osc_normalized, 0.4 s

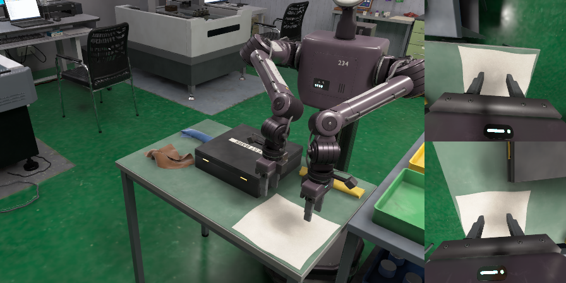R 578 -17 110, 0 0 -100, -99 15 0, 50. L 602 139 102, 0 0 -100, 99 -15 0, 50. Base. Camera 1463 352 797, -73 -49 -48, -56 83 1

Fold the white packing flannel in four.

[0.033, 0.016, -0.227, 0.002, -0.011, 0.002, 0.17, 0.030, 0.007, -0.202, 0.000, 0.000, 0.000, 0.14, 0.005, -0.001, 0.000]
